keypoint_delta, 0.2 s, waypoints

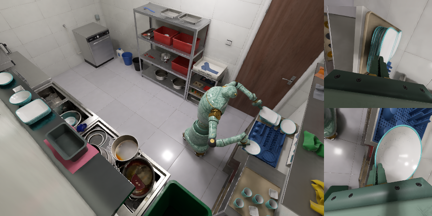R 867 1512 753, 40 92 -1, 91 -40 -13, 2. L 1337 1603 1350, 64 57 -51, 45 -82 -35, 3. Base. Camera 2499, 1 76 65, 100 -1 0

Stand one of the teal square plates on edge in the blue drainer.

R500500500504497500496500501 L493495505504497497488520510 B500500500
